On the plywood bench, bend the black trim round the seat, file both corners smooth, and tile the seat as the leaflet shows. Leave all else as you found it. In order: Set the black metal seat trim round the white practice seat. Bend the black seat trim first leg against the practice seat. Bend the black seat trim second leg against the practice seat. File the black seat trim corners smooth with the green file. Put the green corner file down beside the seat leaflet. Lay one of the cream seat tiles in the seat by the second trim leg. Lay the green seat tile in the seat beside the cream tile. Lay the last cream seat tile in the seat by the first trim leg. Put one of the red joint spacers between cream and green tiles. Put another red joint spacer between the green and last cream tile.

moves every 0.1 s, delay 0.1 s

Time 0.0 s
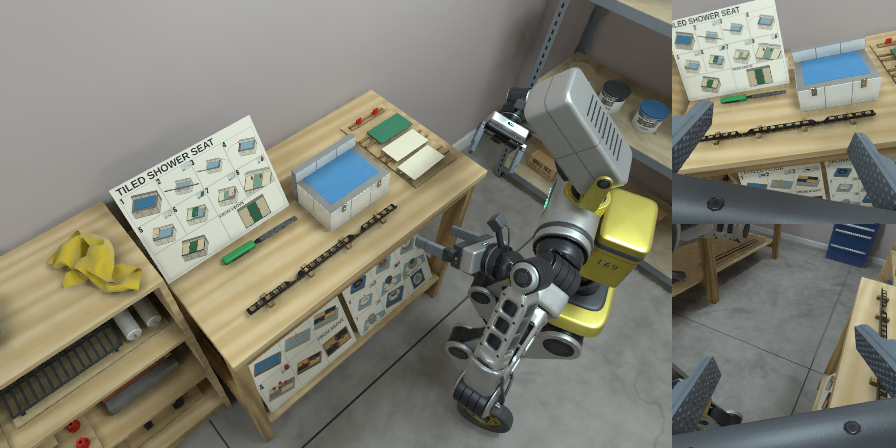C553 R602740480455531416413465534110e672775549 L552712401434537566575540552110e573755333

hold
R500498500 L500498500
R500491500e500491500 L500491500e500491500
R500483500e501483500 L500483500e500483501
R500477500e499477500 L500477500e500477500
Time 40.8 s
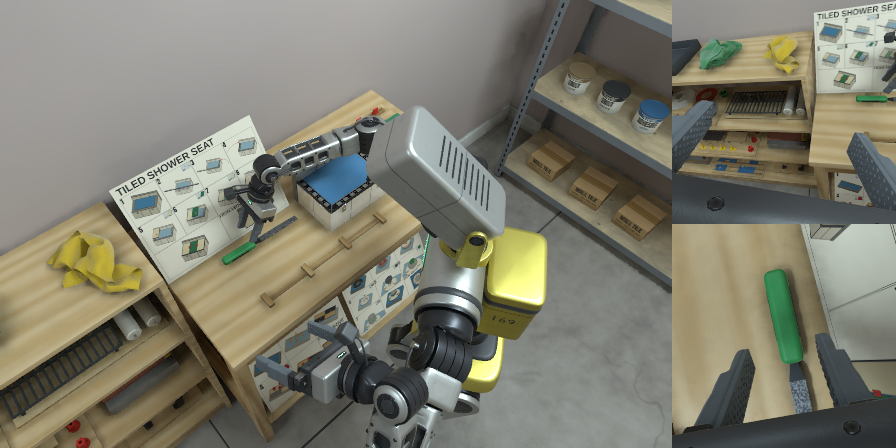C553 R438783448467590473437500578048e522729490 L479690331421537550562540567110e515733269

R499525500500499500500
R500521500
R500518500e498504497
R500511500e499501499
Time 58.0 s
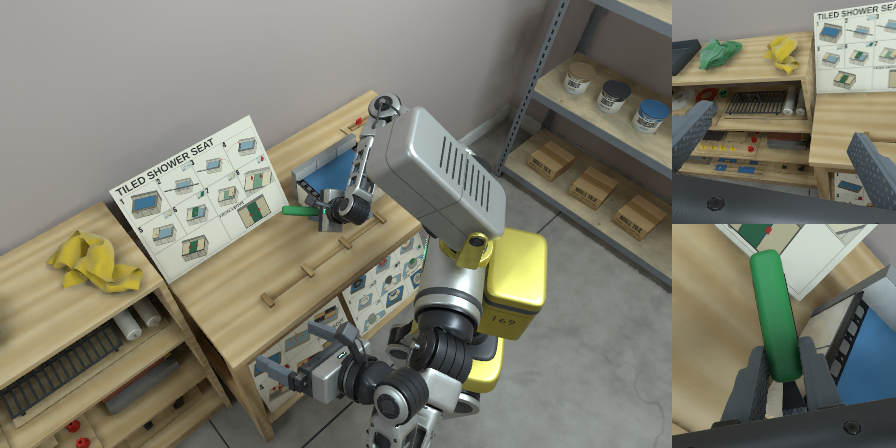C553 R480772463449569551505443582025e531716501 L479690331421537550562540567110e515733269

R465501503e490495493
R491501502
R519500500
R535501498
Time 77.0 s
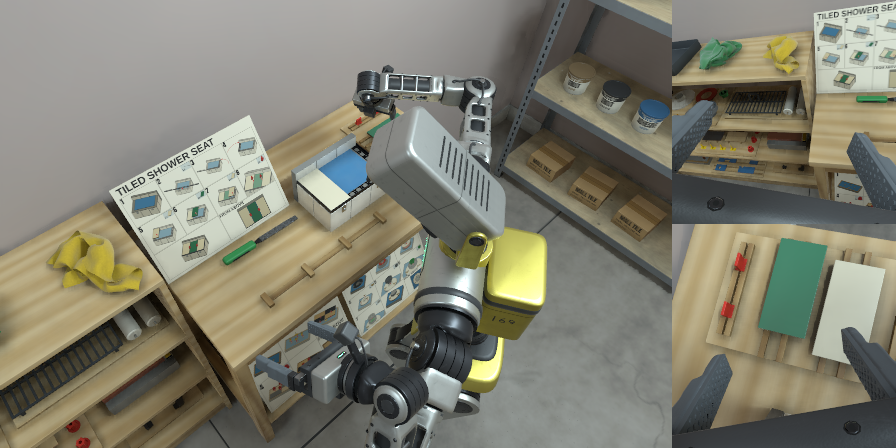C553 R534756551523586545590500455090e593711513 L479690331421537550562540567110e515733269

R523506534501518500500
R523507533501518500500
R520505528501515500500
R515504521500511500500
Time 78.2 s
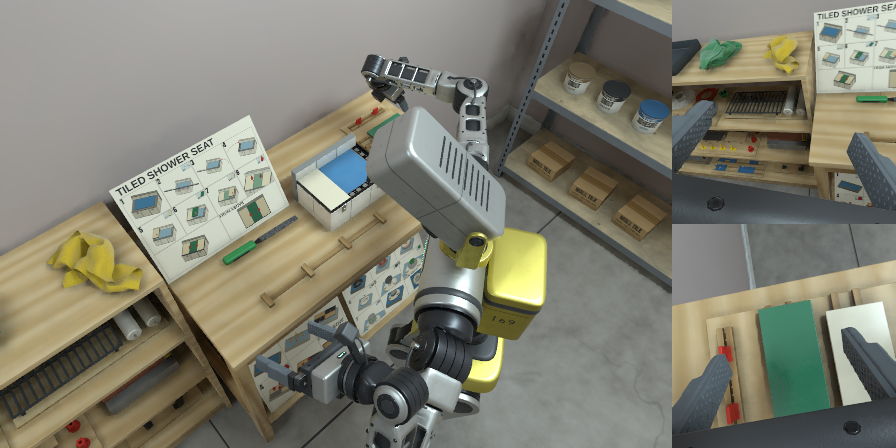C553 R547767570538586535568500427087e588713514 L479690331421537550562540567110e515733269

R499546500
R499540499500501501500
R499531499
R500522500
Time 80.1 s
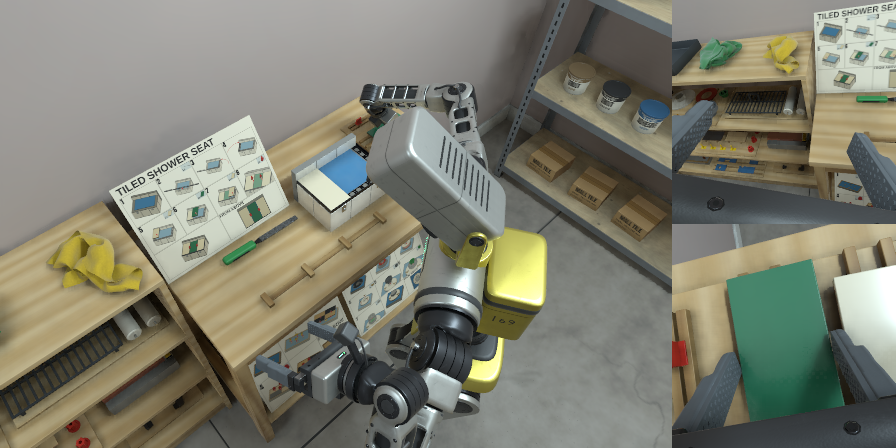C553 R546790569537586534567500426074e583716515 L479690331421537550562540567110e515733269

R498458490500493500500
R496454484500489500500
R495458480500486500500
R494465477500485500500
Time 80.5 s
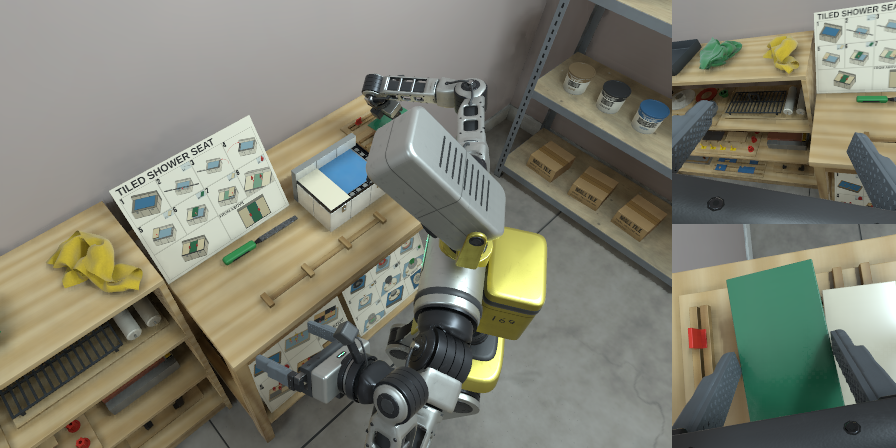C553 R545773564532587538576501435074e593712513 L479690331421537550562540567110e515733269

R493474474500484500500
R491482471500482500500
R490488470499481499500
R490490470499482499500e514500496
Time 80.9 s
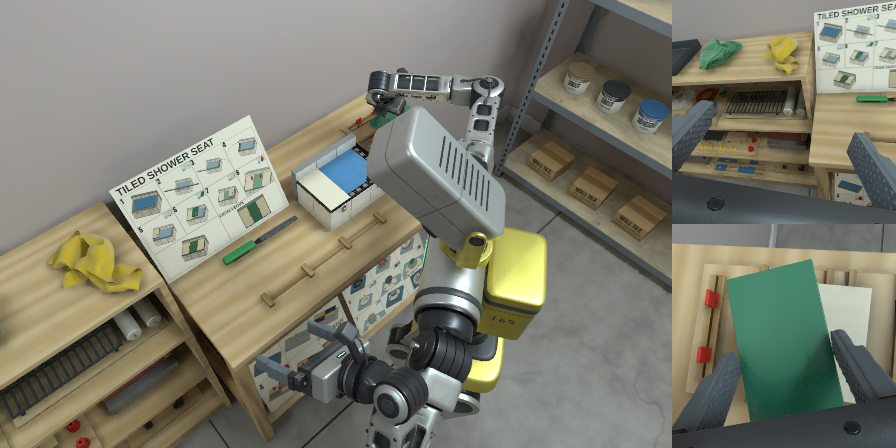C553 R542763553522586545590501456074e601709511 L479690331421537550562540567110e515733269

R490491470500482500500
R489491469500481500500
R488492469500481500500
R486494470500482500500
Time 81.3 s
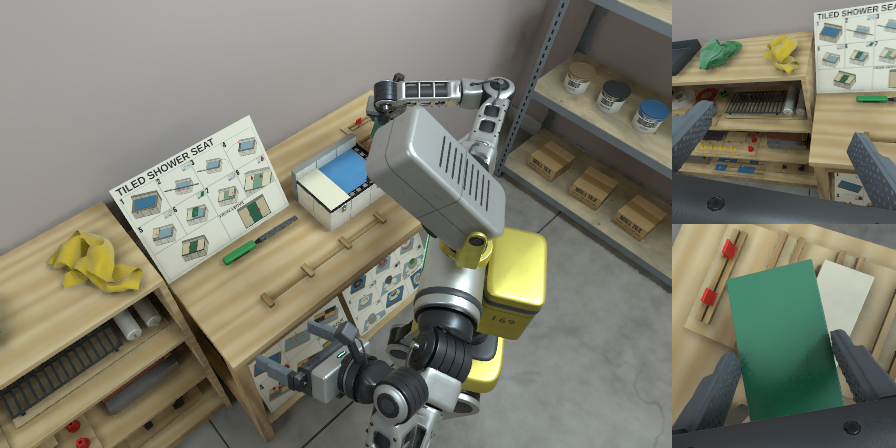C553 R538759540509586550598500482074e605708509 L479690331421537550562540567110e515733269

R484496472499482500500
R482497472499481500500
R480499472500481500500
R479501472500481500500
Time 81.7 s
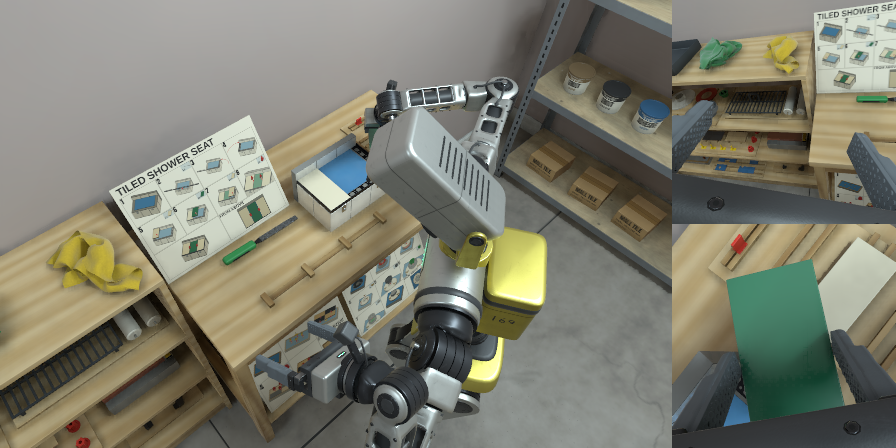C553 R531757527495587550600500510074e605708509 L479690331421537550562540567110e515733269

R478501473500482500500
R478501474500482500500
R478501473500481500500
R478501473500481500500
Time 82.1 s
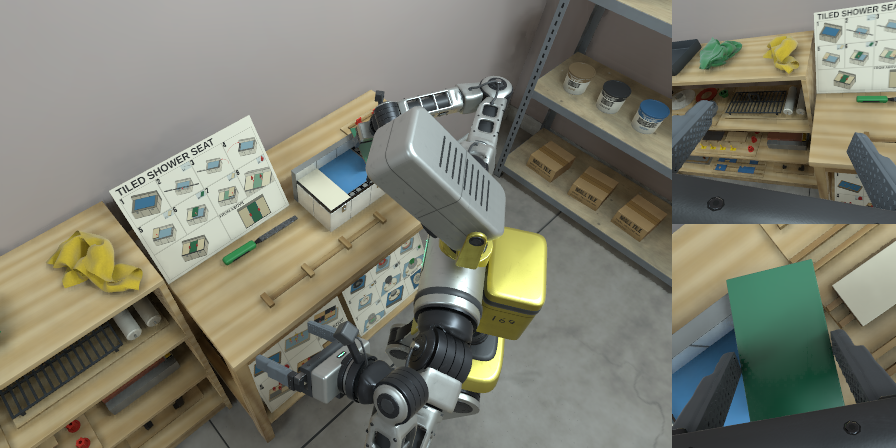C553 R522758516482586547593500536074e600709511 L479690331421537550562540567110e515733269

R478501472500481500500
R479501473499482500500
R483501477499485501500
R487501483500488501500
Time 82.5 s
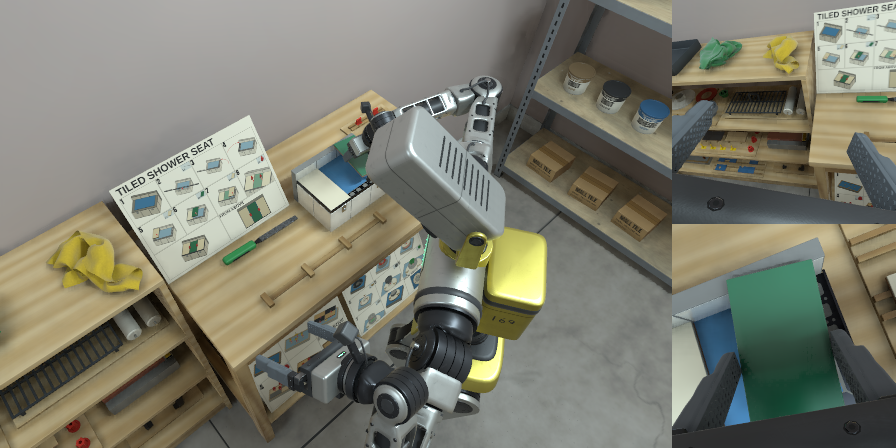C553 R513758504470587540580500560074e594710513 L479690331421537550562540567110e515733269

R493500490
R497499496500498500500
R500499500
hold
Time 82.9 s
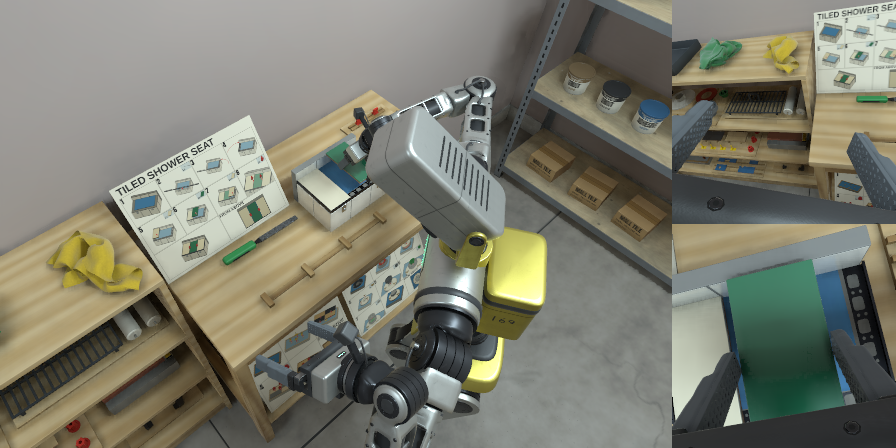C553 R510758500466586537575500567074e593711513 L479690331421537550562540567110e515733269

hold
hold
R494506497
R488513494
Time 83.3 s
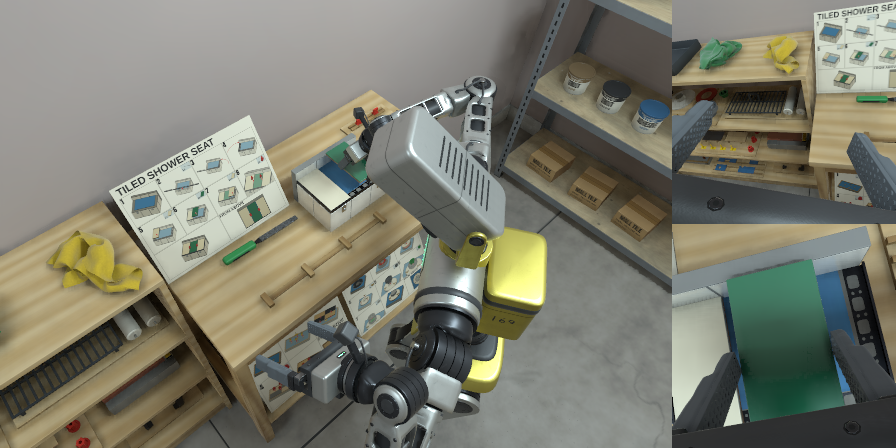C553 R510759500466587537575500567074e592711513 L479690331421537550562540567110e515733269

R486519494
R488521496
R493519498
R497515499
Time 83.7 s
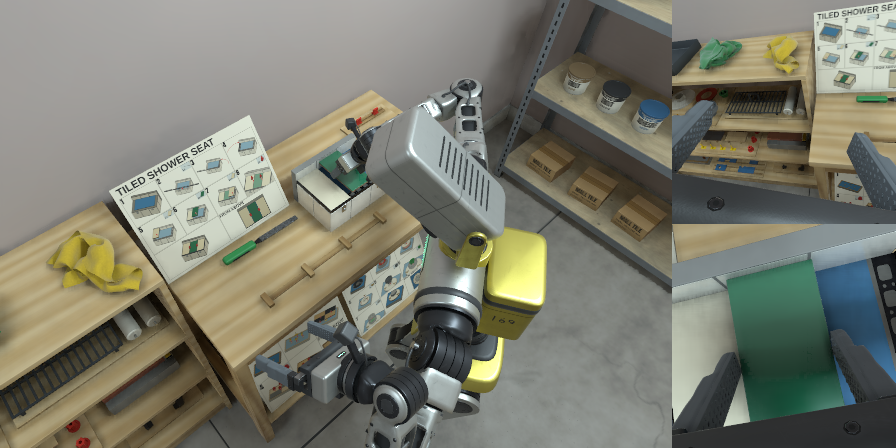C553 R505768498467587537575500567074e585714515 L479690331421537550562540567110e515733269

R499509500
R499504500500500500514
R499501500500500500508
hold
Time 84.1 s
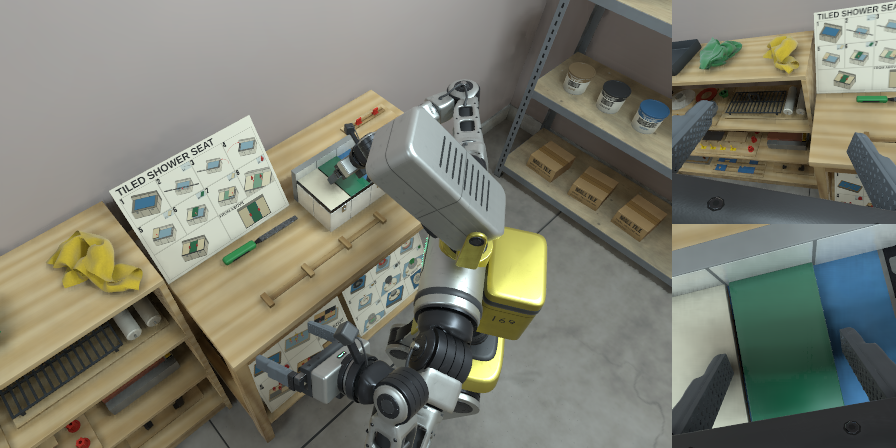C553 R504770498466586537575500567083e584715515 L479690331421537550562540567110e515733269

hold
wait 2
R500491500
R501480502500501500505
R504470511500506500500
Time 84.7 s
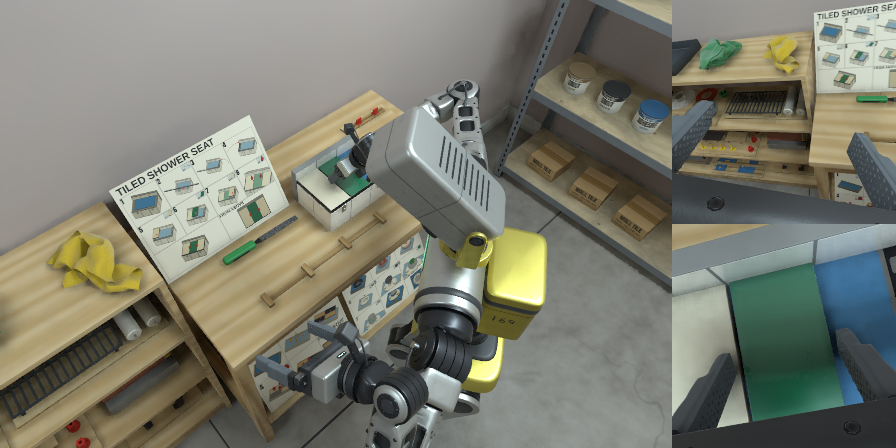C553 R504768498466586537575500567083e585714515 L479690331421537550562540567110e515733269

R507466520500512500503
R509472527500516500500
R512482529500518499500
R517492526500518499500
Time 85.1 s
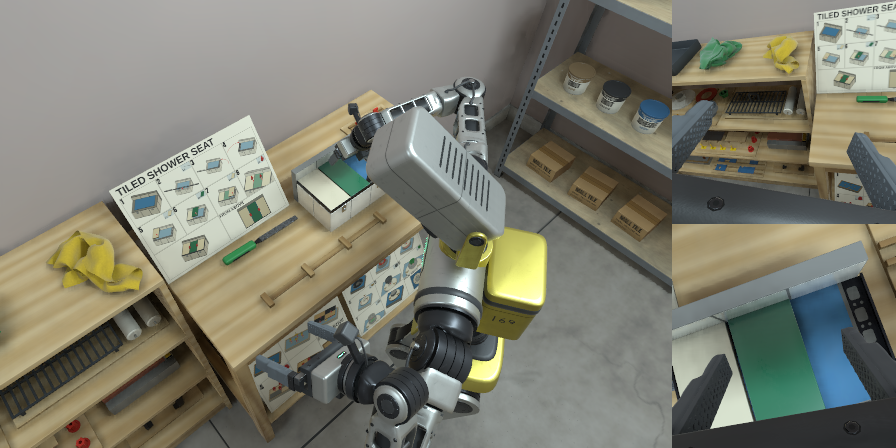C553 R507756507474587543585500552090e587712514 L479690331421537550562540567110e515733269

R521497522501518500500
R524500519501519500500
R525500519500519500500
R525500519500519500500
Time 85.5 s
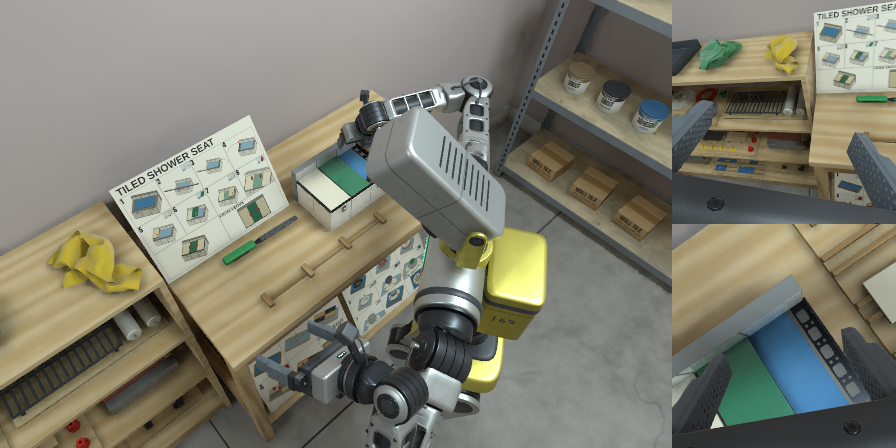C553 R516754516487586549596500527090e592711513 L479690331421537550562540567110e515733269

R525501519500519500500
R524501519501518500500
R524502519501518499500e510500498
R525503519500519499500e510501498
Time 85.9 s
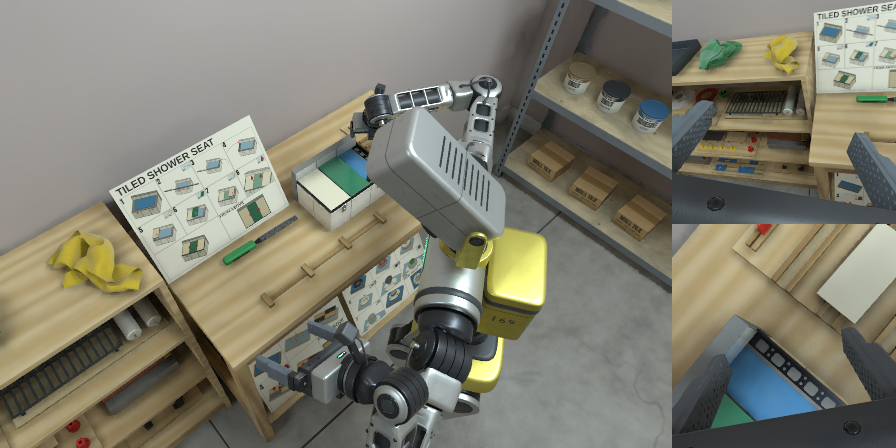C553 R527754525500586551600500500090e597710512 L479690331421537550562540567110e515733269

R525503519500519500500e510501497
R525503519500518500500
R525504518501518500500
R524505518501519500500
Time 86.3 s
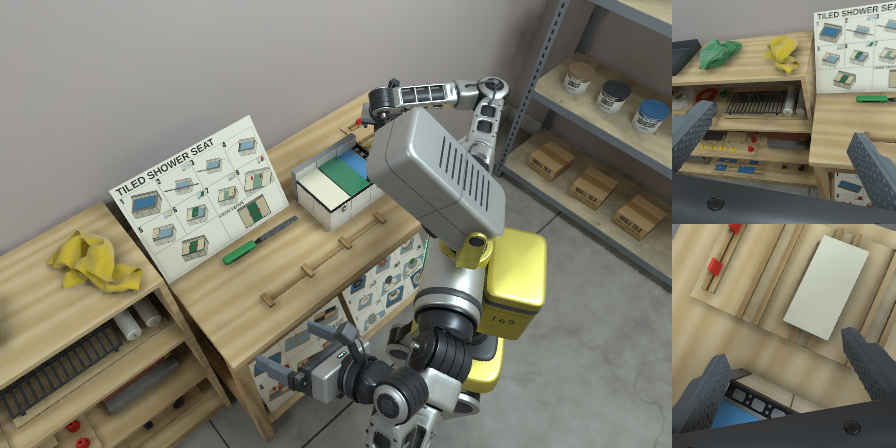C553 R537756533514586549596500472090e602709510 L479690331421537550562540567110e515733269

R524505519500519500500
R525504519500518500500
R525504518500518500500
R524504518500519500500
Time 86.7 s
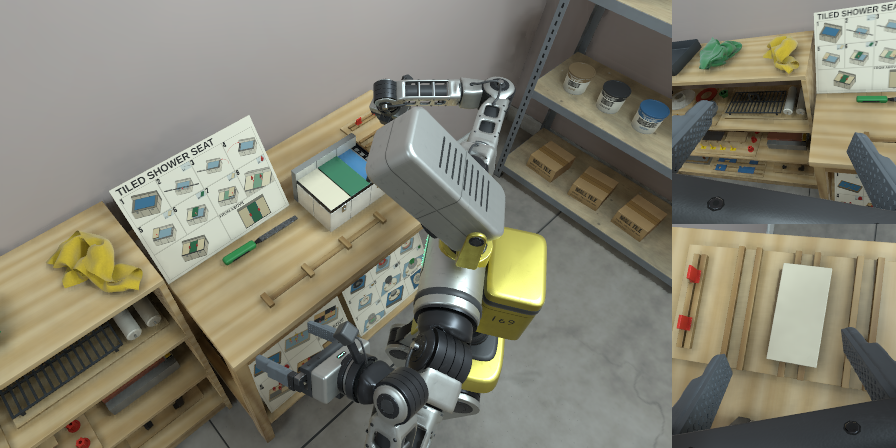C553 R548758541527586543585500447090e605709509 L479690331421537550562540567110e515733269

R523505518500518500500
R520504515501515499500
R515503511501511500500
R508501506500506500500
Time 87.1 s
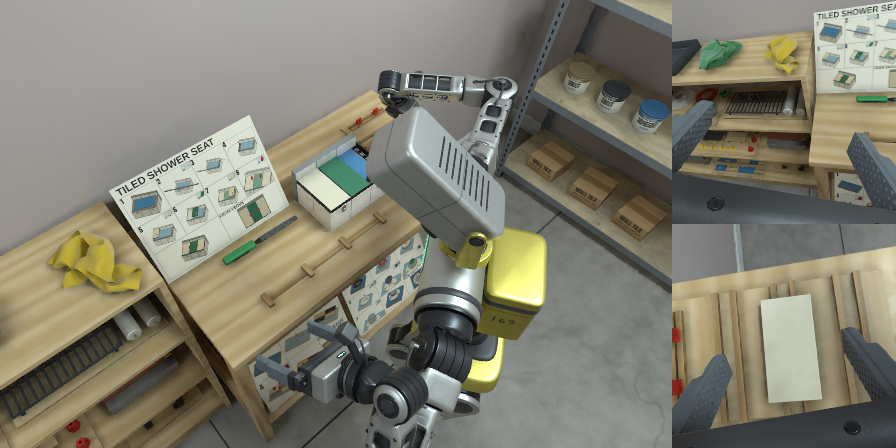C553 R557760548537586536569500428090e606708509 L479690331421537550562540567110e515733269

hold
hold
hold
R499513500
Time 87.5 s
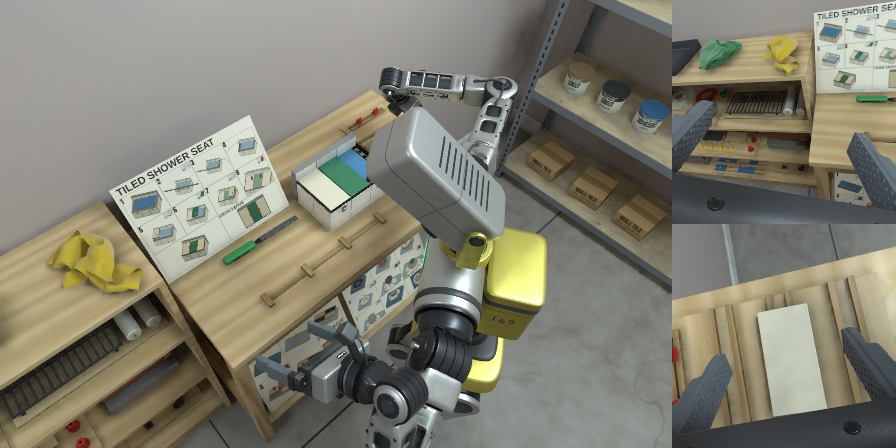C553 R558760549538586534567500426090e606708509 L479690331421537550562540567110e515733269

R499527501500501500497
R499540501
R498546501499501501497
R498546501499501501500
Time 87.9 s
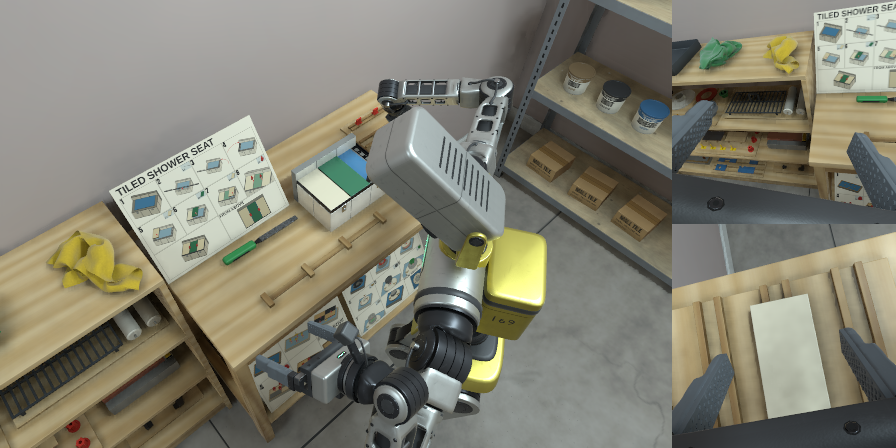C553 R557775550539586533566499425086e602709510 L479690331421537550562540567110e515733269

R498540501500501501500
R499531501
R500521500500500501500
R500511500
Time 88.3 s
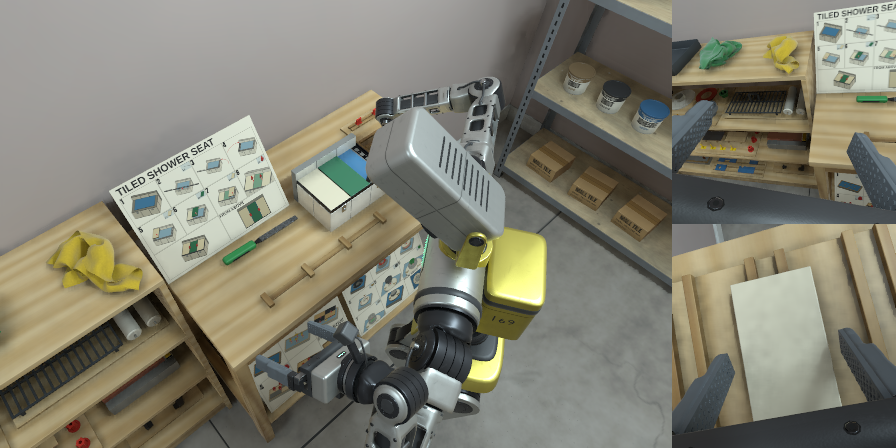C553 R557789550538586533565500424086e598711512 L479690331421537550562540567110e515733269

hold
hold
R500500500500500500460
R500500500500500500460
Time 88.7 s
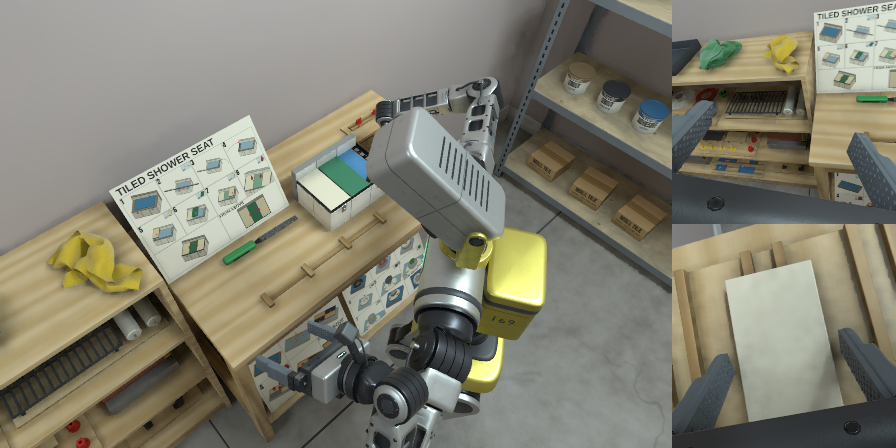C553 R557790550538587533565500424084e598711512 L479690331421537550562540567110e515733269

R500500500500500500460
R500500500500500500490
R500500500500500500490
R500500500500500500490
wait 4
R499486499500499500500
R497470497500497500500
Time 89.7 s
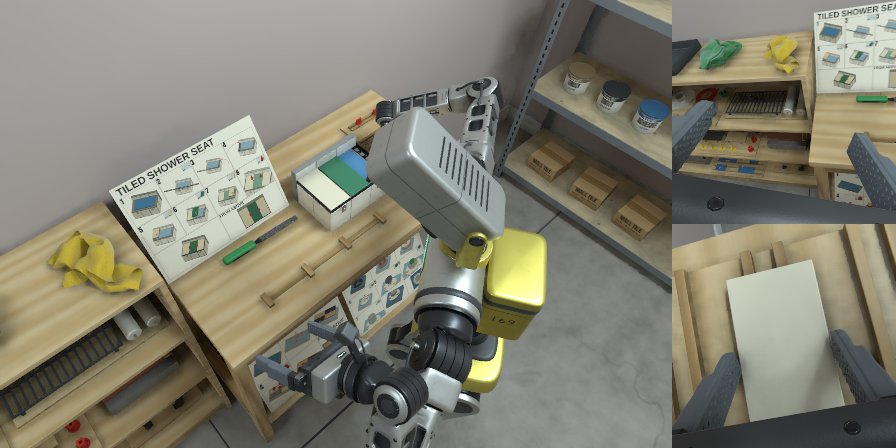C553 R557790550538587533565500424074e598710511 L479690331421537550562540567110e515733269

R494458494500492500500e515496495
R491454490500488500500e515498494
R489458489500486500500e514498494
R490465488500484499500e511498495
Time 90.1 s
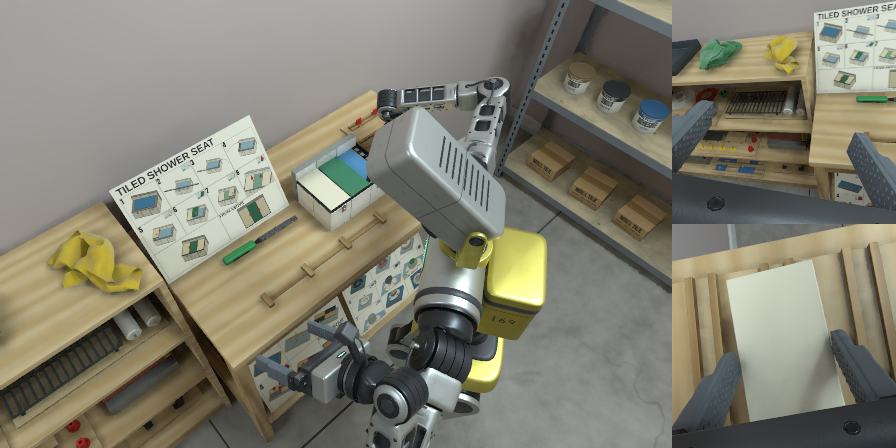C553 R554772547533587537575501434074e605709509 L479690331421537550562540567110e515733269

R491475488500483499500
R492484488500482500500
R493489488500481500500
R493490487500481500500
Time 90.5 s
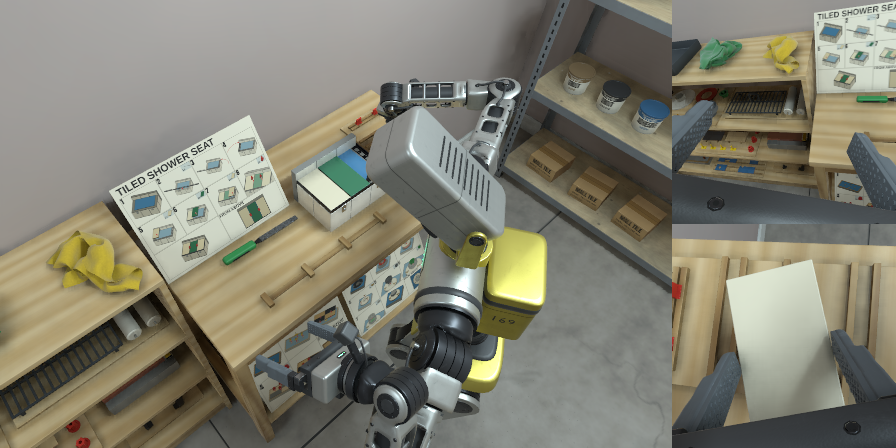C553 R550762542523587545589500455074e610708507 L479690331421537550562540567110e515733269

R492491486500482500500
R491491486500482500500
R488492486500481500500
R486494484500481500500
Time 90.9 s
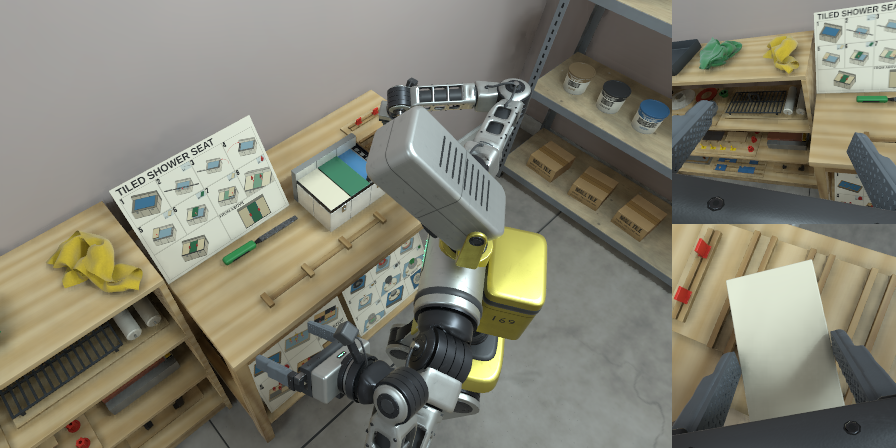C553 R547759536510586549598500481074e614706504 L479690331421537550562540567110e515733269

R484496482500481500500
R482498481500481500500
R479499480499482500500
R476500479499482500500e494504505
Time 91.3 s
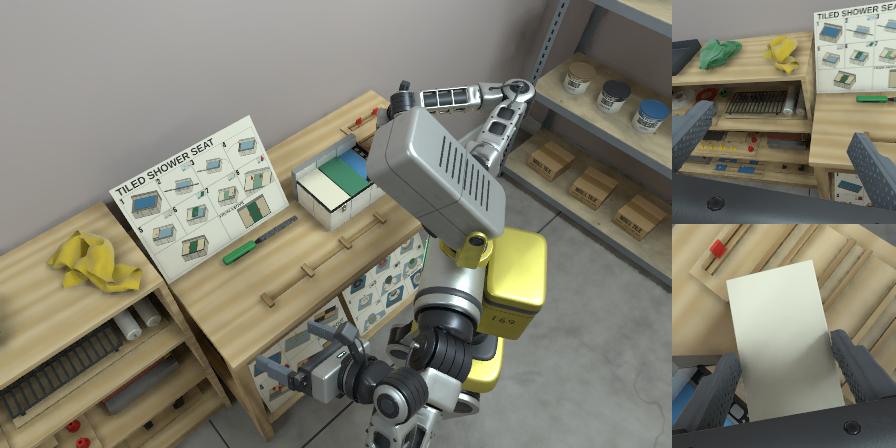C553 R540757528495586550600500510074e614706504 L479690331421537550562540567110e515733269

R475501478500481500500e491506506
R474501477500481500500
R475501477500481501500
R475501477500481501500
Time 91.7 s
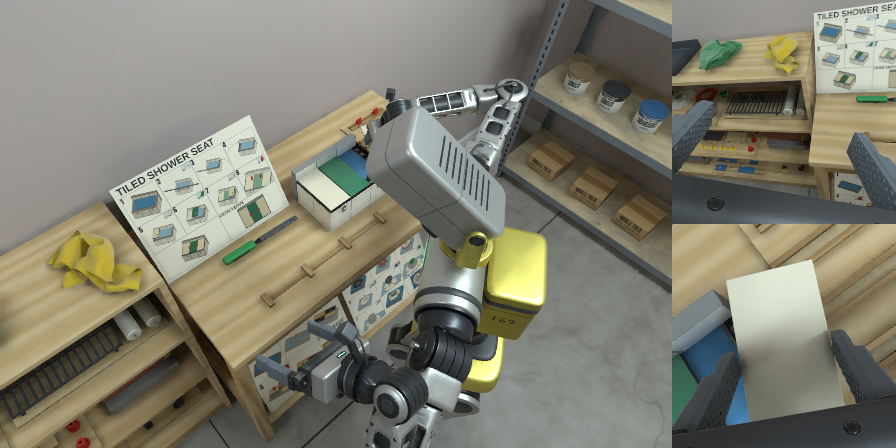C553 R529758518482587546593500536074e609708507 L479690331421537550562540567110e515733269

R475501477500481500500
R476501477500482500500
R480501480500484500500
R485500485500488500500
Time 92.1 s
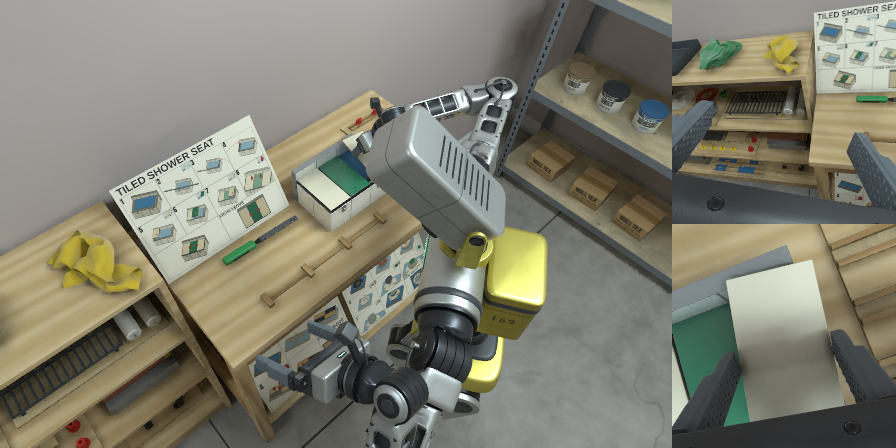C553 R519758508470587540580500560074e603709510 L479690331421537550562540567110e515733269

R492500492500494500500
hold
hold
R500499500
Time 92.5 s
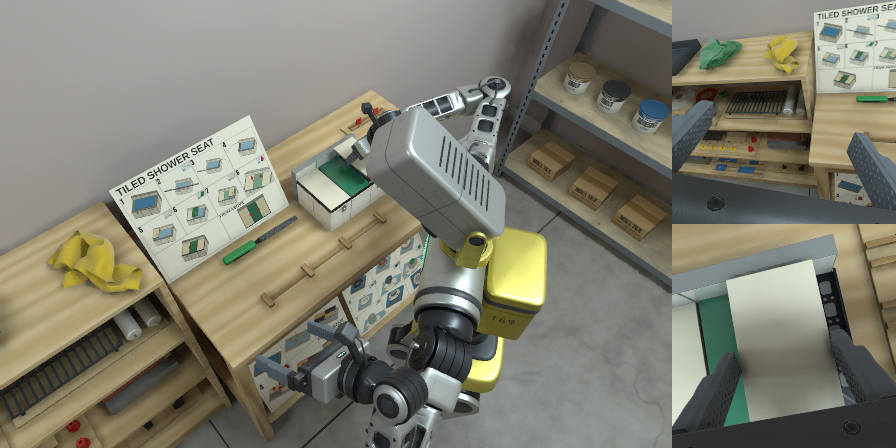C553 R516759505467587537575500566074e602709510 L479690331421537550562540567110e515733269

R500500501
R504505505
R508512510500499500500
R508518512
R506522511
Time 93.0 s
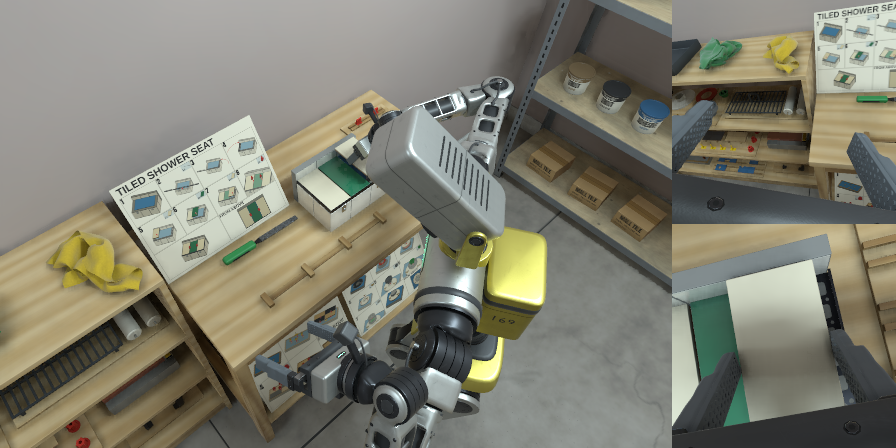C553 R518762508467587537574500567074e605708509 L479690331421537550562540567110e515733269

R503520507
R501516503
R500509500
R499503499500500500514
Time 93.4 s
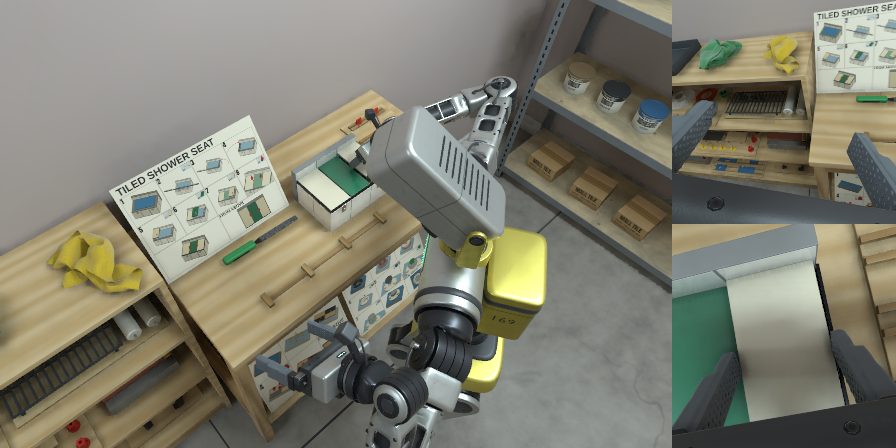C553 R519770511467587537574500567074e605708509 L479690331421537550562540567110e515733269

R500500499500500500508
R500500500
hold
hold
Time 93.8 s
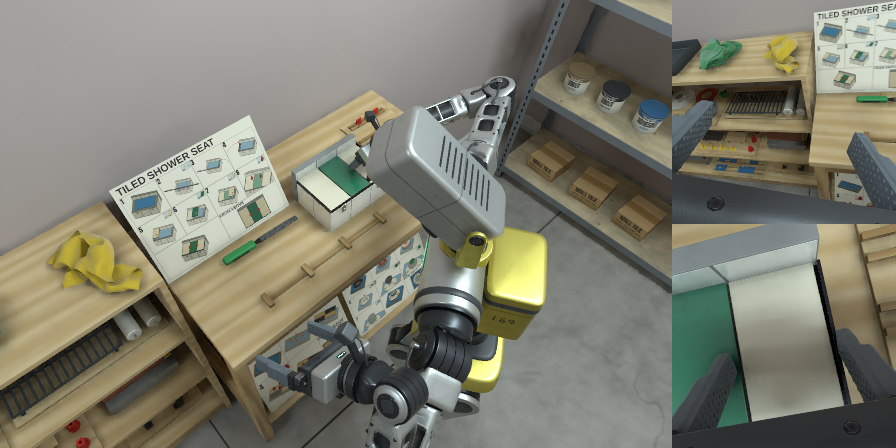C553 R519770511467587537574500567082e605708509 L479690331421537550562540567110e515733269

hold
R500491500
R500481503500500500466
R500472513
R500469526500500501462e510502495
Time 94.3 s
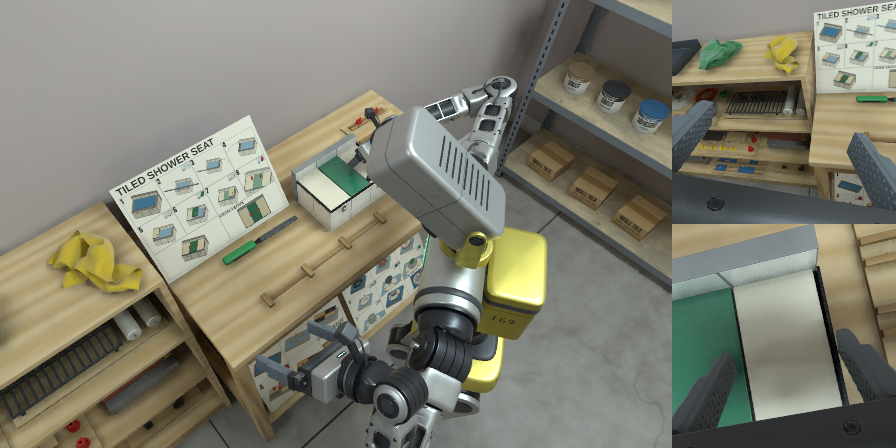C553 R519765512467587537574500567064e607707508 L479690331421537550562540567110e515733269

R501477539501500501500
R501489548501500501500
R501498553501499501500
R501502554
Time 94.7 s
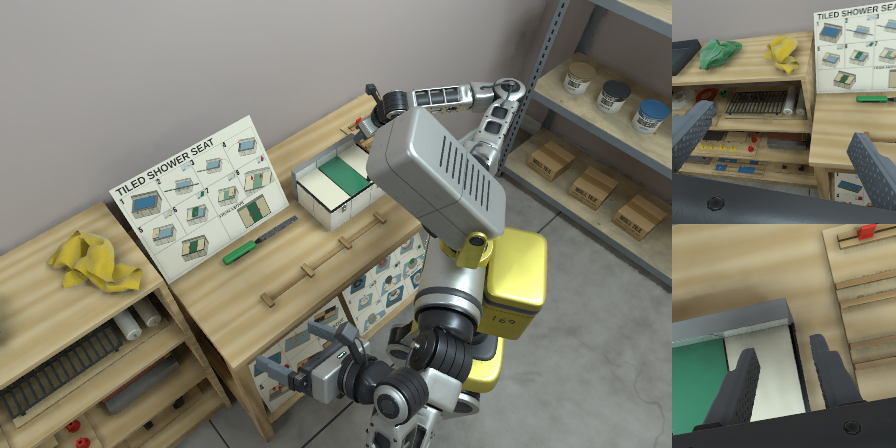C553 R519757529465586538574500567042e610707507 L479690331421537550562540567110e515733269

R501507553502500501500
R500512552502500501500
R500517551502500501500
R501520550502500501500
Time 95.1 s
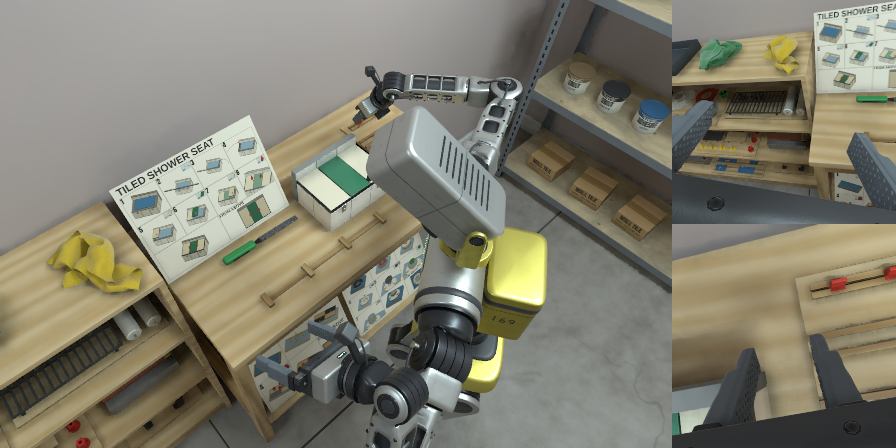C553 R519760552464585539574500568042e606708509 L479690331421537550562540567110e515733269

R501523549502499501500
R500523548
R500520541501500501500
R500515531501500501500
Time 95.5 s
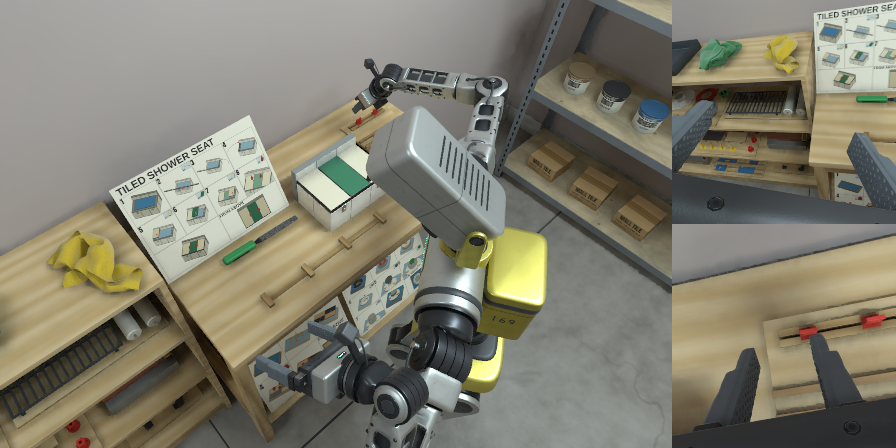C553 R519769573463584540573500568042e597710512 L479690331421537550562540567110e515733269

R500508517
R500503505
hold
hold
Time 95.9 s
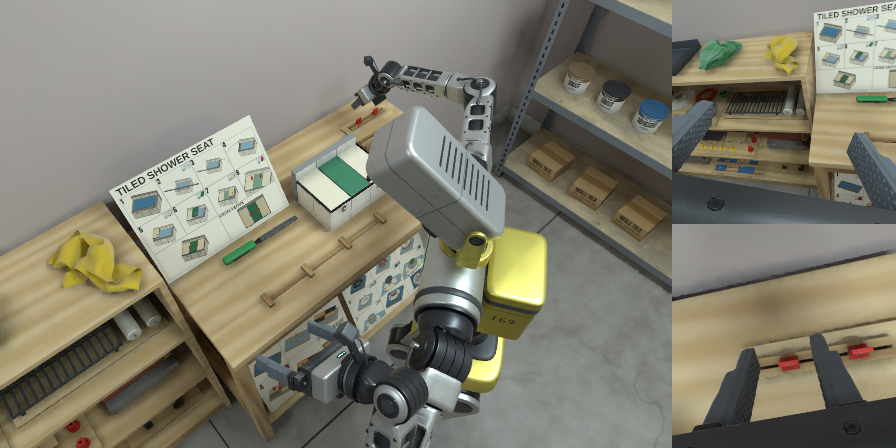C553 R519772579462583540573500569042e595711513 L479690331421537550562540567110e515733269

R500513498500501500497
R500525497500501500496
R499532496500501500500
R499532496500502500500
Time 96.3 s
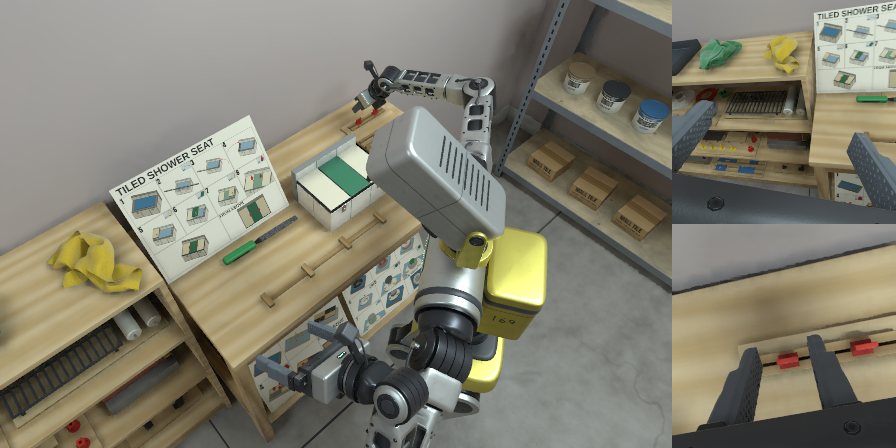C553 R519779578462583541574500568038e593712513 L479690331421537550562540567110e515733269

R500528498
R500520499
R500511500
R500503500
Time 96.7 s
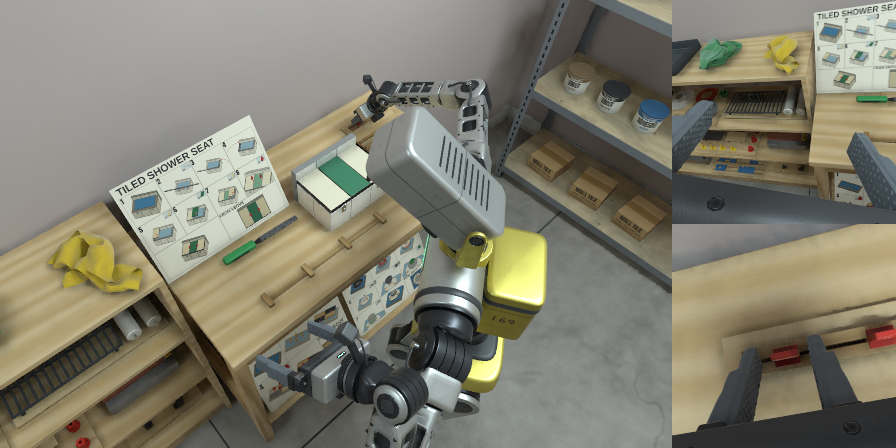C553 R518790577463583541575500567038e590714514 L479690331421537550562540567110e515733269

hold
R500500500500500500462
R500500500
hold
